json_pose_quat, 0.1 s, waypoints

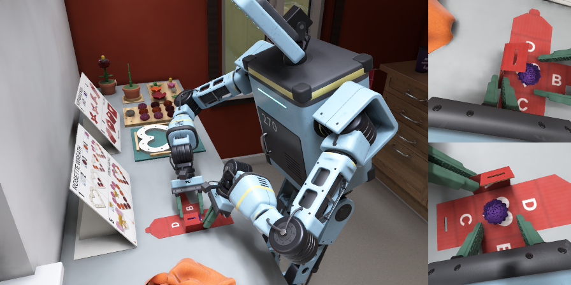R 401 -44 17, 8 57 -81, 99 -14 0, 62. L 379 48 35, 51 -5 -86, -14 -99 -3, 8. Base. Camera 702 913 860, -33 -81 -49, -92 39 -2
{"right": {"position": [0.401, -0.044, 0.017], "rotation": [0.198, -0.719, -0.625, -0.231], "gripper": 0.062}, "left": {"position": [0.379, 0.048, 0.035], "rotation": [0.005, 0.962, -0.073, 0.265], "gripper": 0.008}, "base": [0.000, 0.000, 0.000]}

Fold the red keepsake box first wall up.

{"right": {"position": [0.401, -0.045, 0.013], "rotation": [0.194, -0.720, -0.626, -0.228]}, "left": {"position": [0.379, 0.043, 0.032], "rotation": [0.006, 0.962, -0.084, 0.259], "gripper": 0.009}, "base": [-0.001, 0.000, 0.000]}
